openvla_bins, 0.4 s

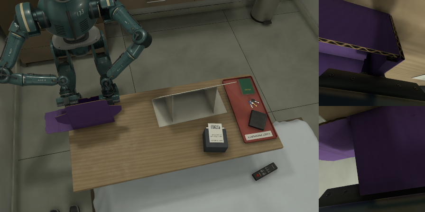R -495 66 1597, 18 98 5, 97 -19 16, 2. L -273 40 1657, 9 85 52, 97 -19 15, 9. Base. Camera 2283, 4 -50 -86

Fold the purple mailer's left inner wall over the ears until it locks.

131 127 127 127 134 136 42 128 128 127 128 128 128 0 128 128 128
